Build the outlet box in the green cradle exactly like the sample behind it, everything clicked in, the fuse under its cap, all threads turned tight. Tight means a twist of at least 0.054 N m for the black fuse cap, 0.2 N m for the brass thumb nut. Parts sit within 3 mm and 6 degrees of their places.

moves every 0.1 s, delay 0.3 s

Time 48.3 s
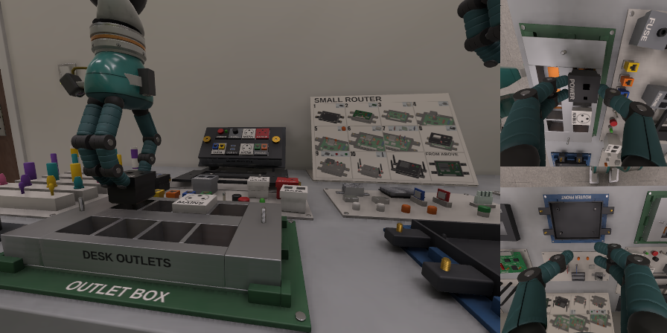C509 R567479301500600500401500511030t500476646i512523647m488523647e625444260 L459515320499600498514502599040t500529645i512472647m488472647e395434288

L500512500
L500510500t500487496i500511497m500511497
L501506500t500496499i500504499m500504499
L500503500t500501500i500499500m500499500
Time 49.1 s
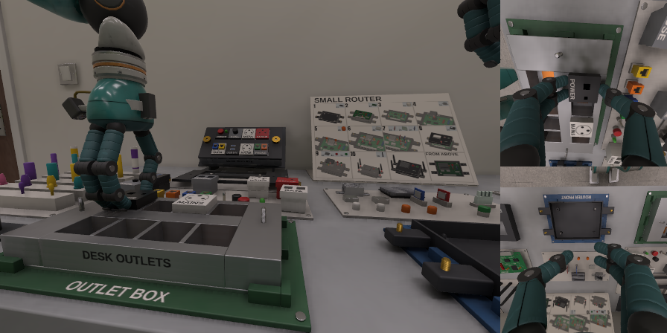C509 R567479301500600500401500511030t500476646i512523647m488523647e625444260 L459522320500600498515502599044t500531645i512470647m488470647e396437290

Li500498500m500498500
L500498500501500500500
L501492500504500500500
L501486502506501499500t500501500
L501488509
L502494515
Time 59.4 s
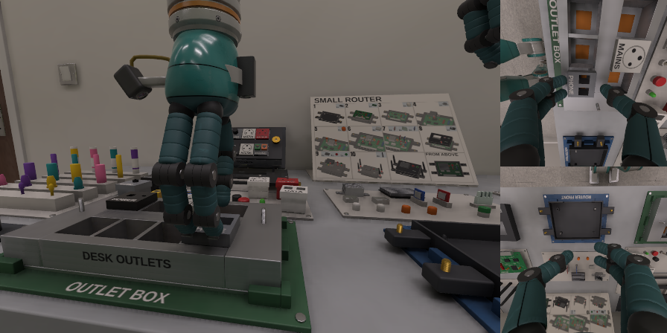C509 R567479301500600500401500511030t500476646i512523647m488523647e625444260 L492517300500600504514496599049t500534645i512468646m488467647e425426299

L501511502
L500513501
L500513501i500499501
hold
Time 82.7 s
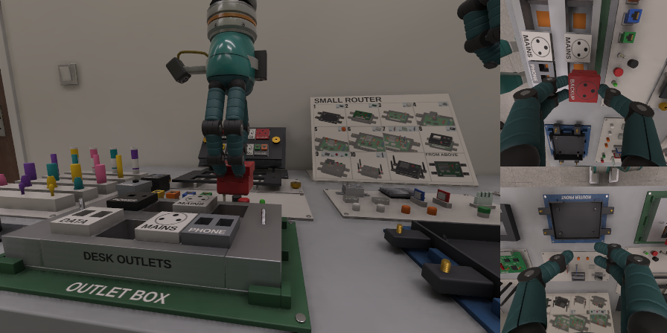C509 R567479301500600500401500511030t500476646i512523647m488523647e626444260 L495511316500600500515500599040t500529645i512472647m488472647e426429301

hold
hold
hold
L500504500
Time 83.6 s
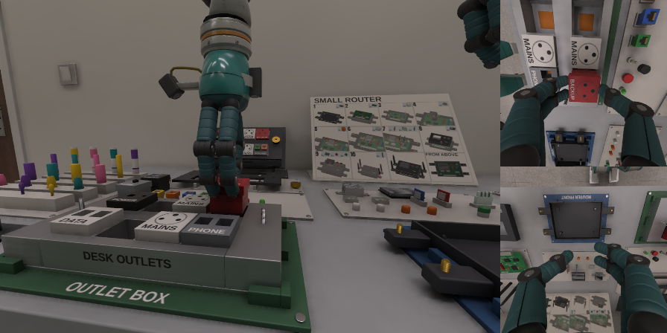C509 R567479301500600500401500511030t500476646i512523647m488523647e625444260 L494517315500600498515501599040t500529645i512472647m488472647e425431302

L500506500t500495499i500504499m500504499
L500502500t500501500i500499500m500499500
Lt500502500i500498500m500498500
Lt500503500i500497500m500497500
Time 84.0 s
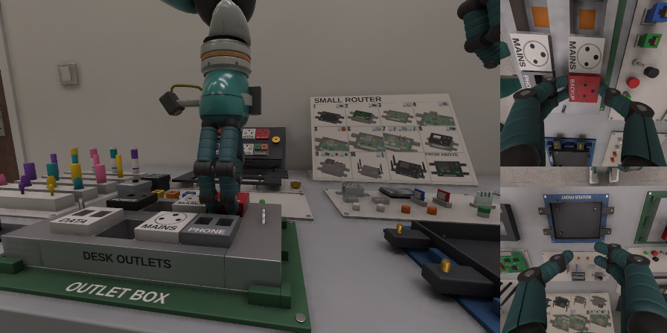C509 R567479301500600500401500511030t500476646i512523647m488523647e625444260 L494522315500600498515502599040t500529645i512472647m488472647e426433303

Lt500503500i500497500m500497500
hold
Li500498500m500498500
L500499500
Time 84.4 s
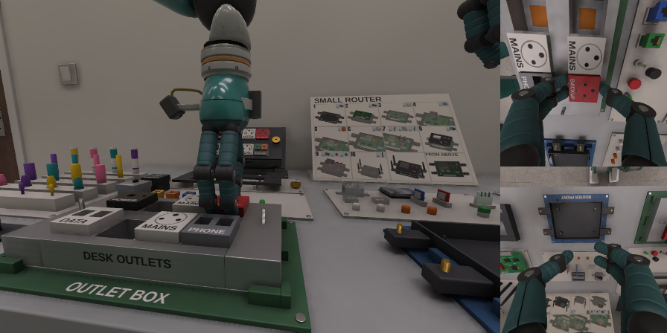C509 R567479301500600500401500511030t500476646i512523647m488523647e625444260 L494522315500600498515502599048t500533645i512468647m488468647e426433304

L501492500503499500500
L501486502505499500500
L502487509504500500500
L502494515
L502501513
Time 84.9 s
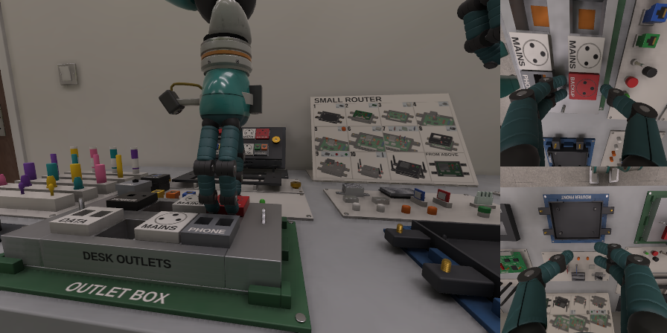C509 R567479301500600500401500511030t500476646i512523647m488523647e625444260 L494519315500600503514498599049t500534645i512467647m488467647e426431302

L501507506
L501511502
L500512500
L500512500
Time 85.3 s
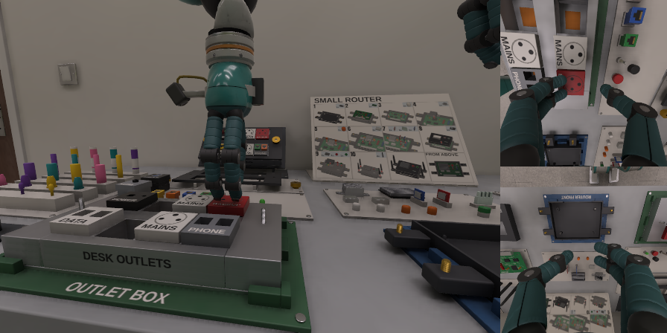C509 R567479301500600500401500511030t500476646i512523647m488523647e625444260 L495518320500600504514496599049t500534645i512467647m488467647e427432303

hold
L500511502i500498502m500498502
Lm500498502
Lm500498502
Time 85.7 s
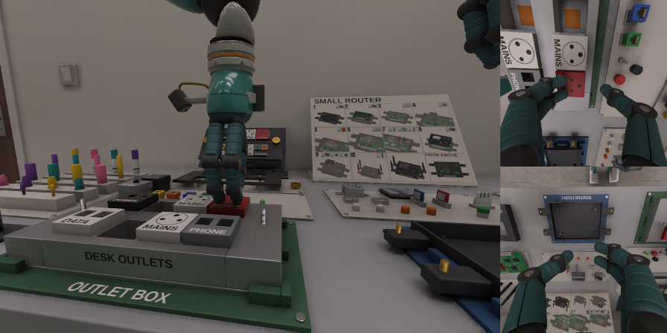C509 R567479301500600500401500511030t500476646i512523647m488523647e626444260 L495519320500600503515497599048t500534645i512468645m488468645e427433304

L500513501i500498502m500498502e503500501
L500514501
Li500497503m500497503
hold
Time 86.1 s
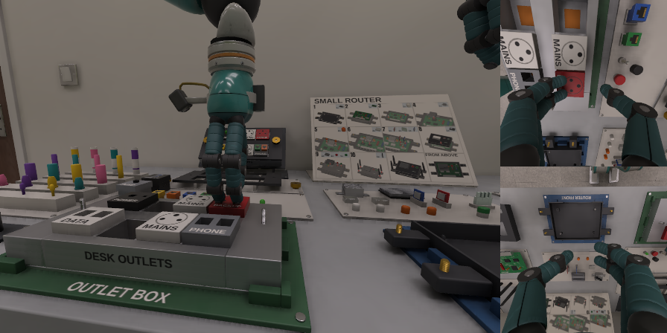C509 R567480301500600500401500511030t500476646i512523647m488523647e626444260 L495519320500600502515498599049t500534645i512468645m488468645e427433304

Lm500496503
hold
L500513501i500496503
L500506501m500495503
L500498501m500496503
L496491502m500496502
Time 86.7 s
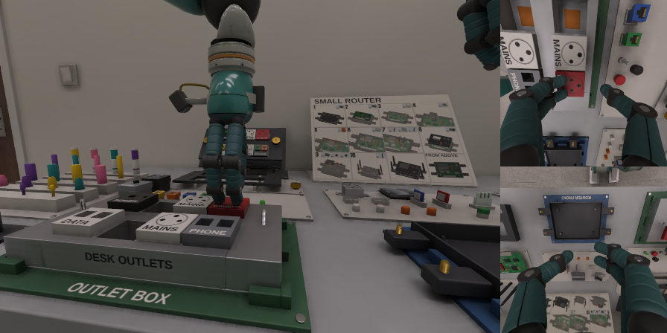C509 R567480301500600500401500511030t500476646i512523647m488523647e626444260 L495519320500600501515499599049t500534645i512468646m488468646e428433304

L490484505i500499500
L476487513500502500500i500502498m500502498
L463496522499503500500m500503498
L456501525499503500500
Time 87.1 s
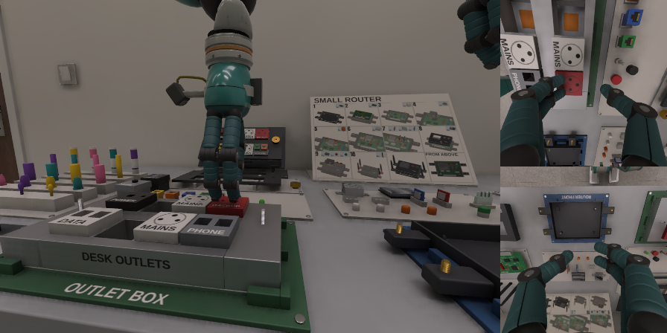C509 R567480301500600500401500511030t500476646i512523647m488523647e625444260 L493516321500600503514497599052t500534645i512465649m488464649e426432303

L455501525499503500500i500501499e469507490
L455500526499503500500e473506489
L456500525499503500500
L457500525499503501500
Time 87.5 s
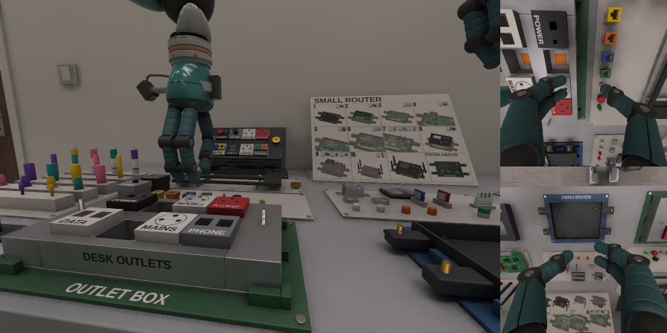C509 R567480301500600500401500511030t500476646i512523647m488523647e626444260 L477514330500600502519498598050t500534645i512467647m488467647e414434299

L456500525499503501500
L457502525499502500500
L460504523499502500500
L473511515
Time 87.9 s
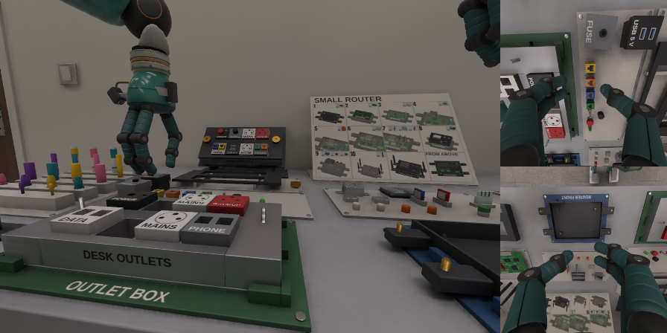C509 R567479301500600500401500511030t500476646i512523647m488523647e626444260 L455514342500600499524501597049t500534645i512468646m488467647e401438294

L488516507500501501500e500504502
L496512503
hold
hold
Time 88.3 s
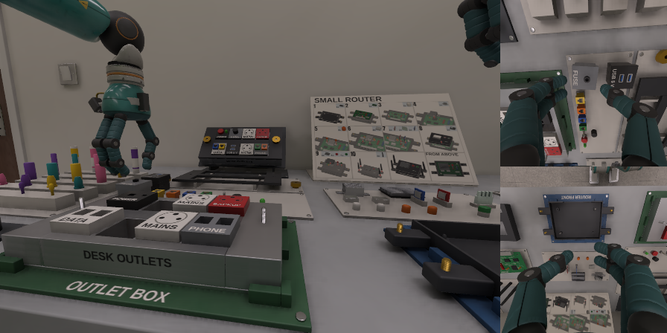C509 R567479301500600500401500511030t500476646i512523647m488523647e626444260 L442518349500600498526502597049t500534645i512468646m488467647e397442293

hold
hold
L501507500
L501513500
L501512499
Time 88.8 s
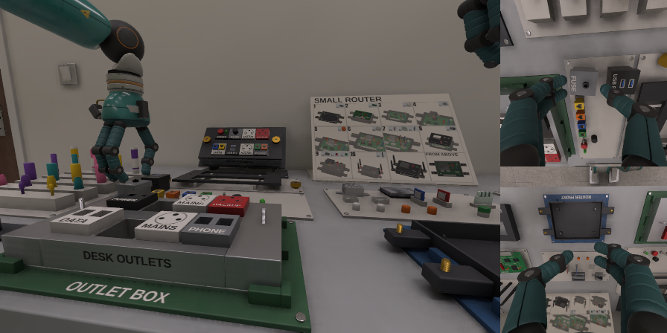C509 R567479301500600500401500511030t500476646i512523647m488523647e626444260 L442519349500600498526502596049t500534645i512468646m488467647e398442294

L500508500
L500504500
hold
hold
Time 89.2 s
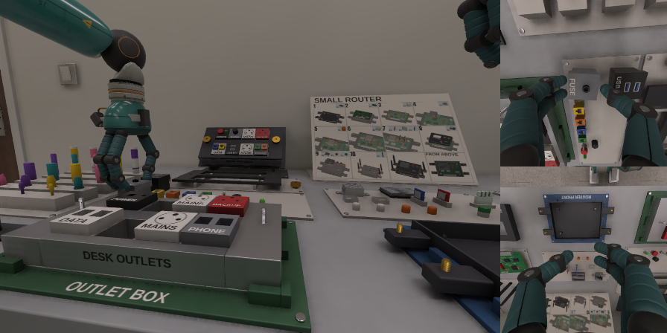C509 R567479301500600500401500511030t500476646i512523647m488523647e626444260 L443524349500600498526502597049t500534645i512468646m488467647e398443295

Lt500496500i500504500m500505499
Lt500495500
Lt500495500i500505500m500505500
Lt500498500i500501500m500502500
Lt500492498i500506499m500506499
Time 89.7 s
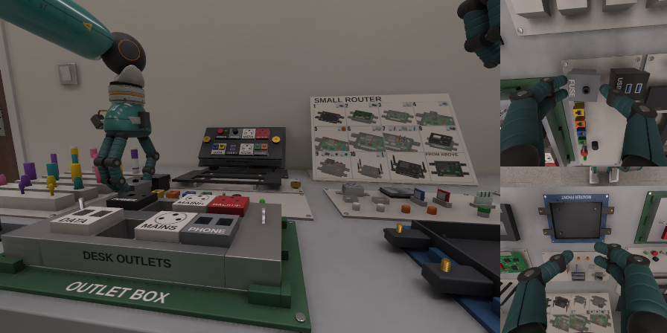C509 R567479301500600500401500511030t500476646i512523647m488523647e626444260 L443524349500600498526502597046t500532645i512469646m488469647e398444295

Lt500485495i500511497m500511497
L500498500t500483495i500513497m500513497
L500488500t500483495i500514497m500514497
L501476499
L507468491500499500500
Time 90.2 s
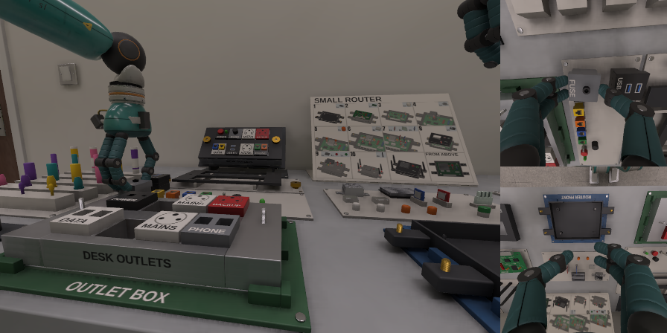C509 R567479301500600500401500511030t500476646i512523647m488523647e626444260 L443524349500600498526502597040t500529645i512471646m488472646e398443295

L516468482500498500500
L525479472500497500500
L531493464500496500500e504487496
L534500462500496500500
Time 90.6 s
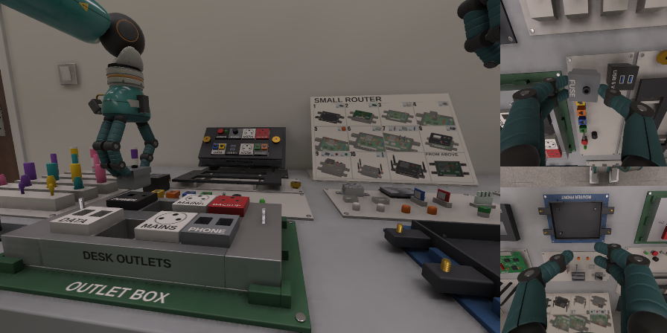C509 R567479301500600500401500511030t500476646i512523647m488523647e626444260 L445513347500600498525502597040t500529645i512472646m488472646e397439292

L535500461499496500500
L534500462499496500500
L532501465500496500500
L521508476
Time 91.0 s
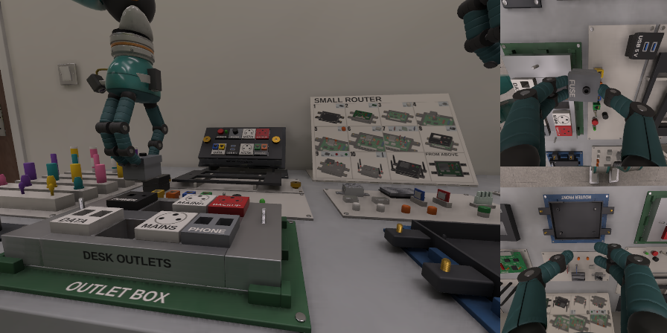C509 R567479301500600500401500511030t500476646i512523647m488523647e626444260 L459510331500600499520501598040t500529645i512472646m488472646e399434291

L509515489
L503512497
L500504500499500499500e502499500
L500500500
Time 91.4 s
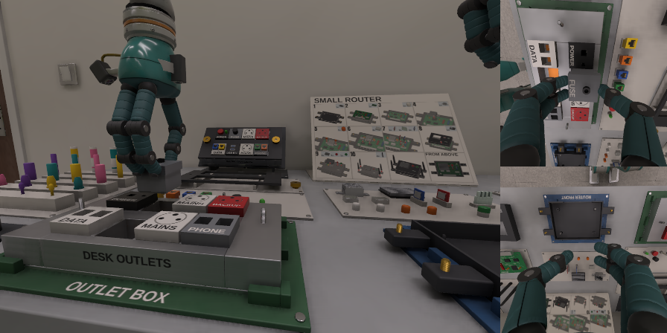C509 R567479301500600500401500511030t500476646i512523647m488523647e625444260 L470512319499600499515501599040t500529645i512472646m488472646e404433294

hold
L500500500
hold
hold
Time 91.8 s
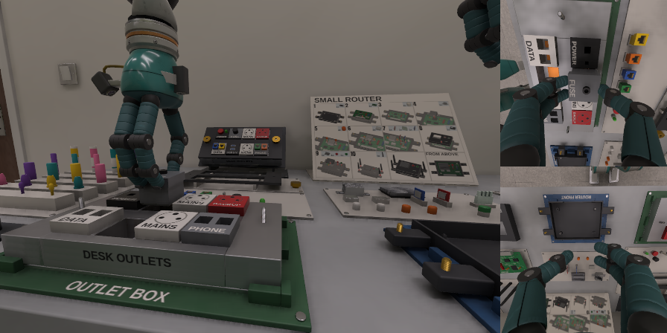C509 R567479301500600500401500511030t500476646i512523647m488523647e625444260 L471514318500600498515502599040t500529645i512472646m488472646e404432293

L501504500
L501509500499500501500
L501512500
L500512500499500500500
L500511500
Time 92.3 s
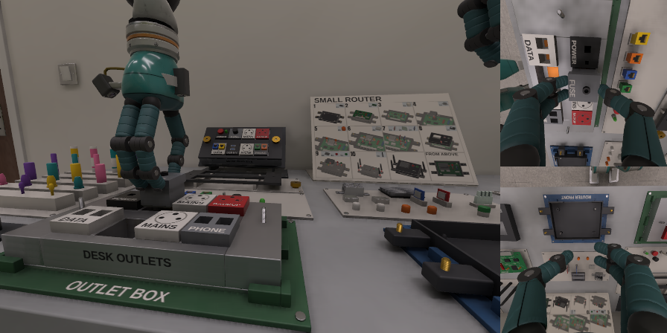C509 R567479301500600500401500511030t500476646i512523647m488523647e625444260 L471516318499600497515503599040t500529645i512472646m488472646e405433294

L500510500t500487497i500510498m500511498
L500507500t500496499i500503499m500504499
Lt500501500i500499500m500499500
Lt500502500i500498500m500498500
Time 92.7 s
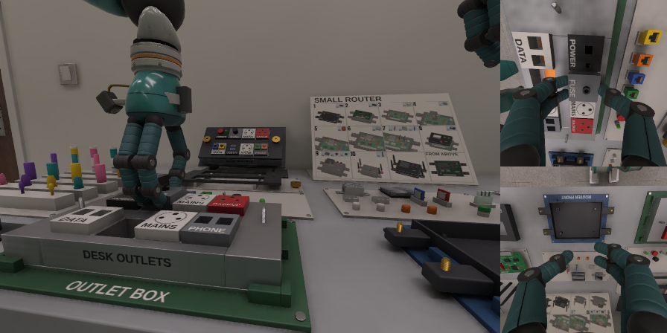C509 R567479301500600500401500511030t500476646i512523647m488523647e626444260 L471520318499600497515504599040t500529645i512472646m488472646e406435296

Lt500503500i500497500m500497500
L500500500i500497500m500497500
hold
Lm500498500
L500499500501500500500t500501500
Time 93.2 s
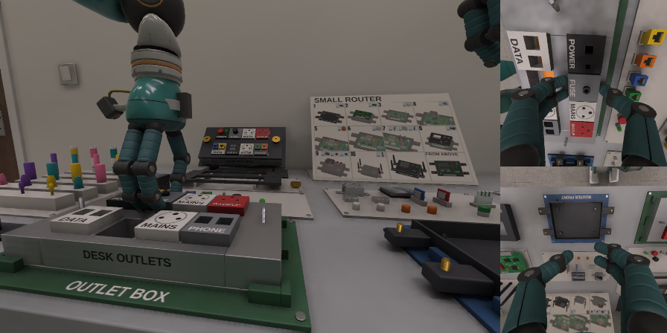C509 R567479301500600500401500511030t500476646i512523647m488523647e625444260 L471522318499600497515503599047t500533645i512468646m488468647e406435296

L499492500504499499500
L499486502507499499500
L501487509
L502494515
L502502513
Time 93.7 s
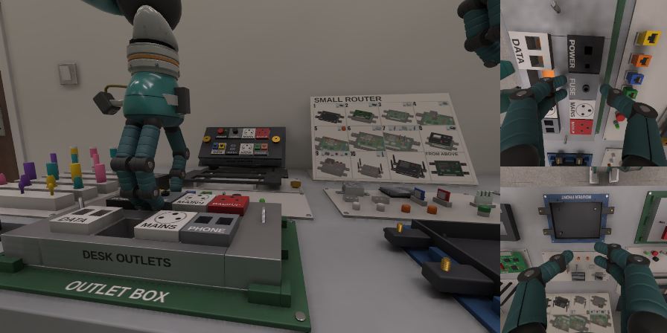C509 R567479301500600500401500511030t500476646i512523647m488523647e625444260 L471519318500600501514499599049t500533645i512468646m488467647e405435295

L501507507
L501512502
L500515500
L500515501i500499501e503502503
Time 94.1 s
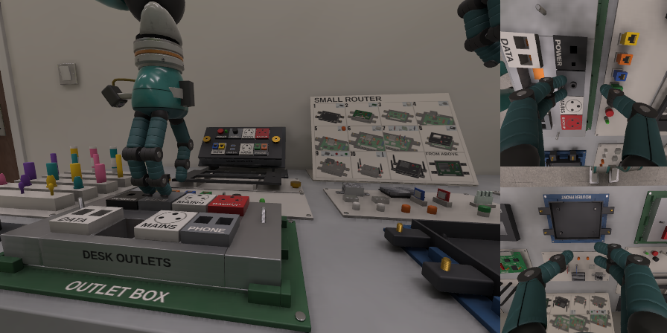C509 R567479301500600500401500511030t500476646i512523647m488523647e625444260 L471518323500600503514497599049t500533645i512468646m488467646e406434296

hold
Lm500498502
Li500498503m500498503
L500512501i500497503
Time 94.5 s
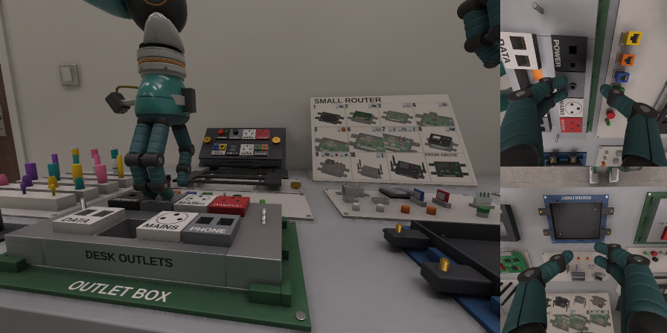C509 R567479301500600500401500511030t500476646i512523647m488523647e626444260 L471519324500600502515498599048t500533645i512468645m488468645e407434297

L500505501
L500498501t500502500i500496503m500497503
L498490504i500496502m500497502
L494484509i500497501
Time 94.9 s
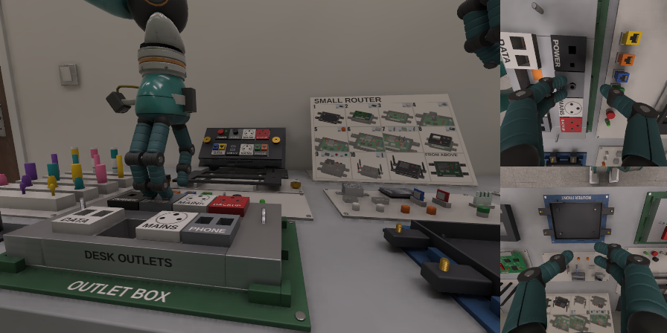C509 R567479301500600500401500511030t500476646i512523647m488523647e626444260 L471519324500600501515499599048t500533645i512468646m488468646e407434297

L485487524501501500500i500500499m500500499
L477495538499501500500i500501499m500501499
L474500544498501500500i500502499m500501499
L473501545499501500500i500501499e501508505
